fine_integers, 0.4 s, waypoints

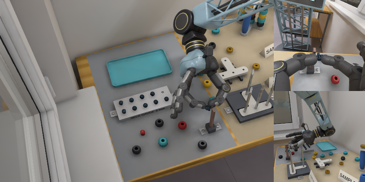R 504 208 880, -94 8 -32, 4 99 15, 7, tips 0 -17 159, 30 94 176, 0 14 160, -30 94 176. Base. Camera -47 462 1715, 62 -6 -78, -19 -98 -8
50419,20764,87974,694,-19023,-1699,720,0,-1670,15875,3034,9450,17609,0,1379,16025,-3035,9436,17588,0,0,0

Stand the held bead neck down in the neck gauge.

51087,20724,87877,969,-19240,-1871,0,0,-721,15301,3034,9503,17606,0,-125,15121,-3034,9489,17585,-15,2,0
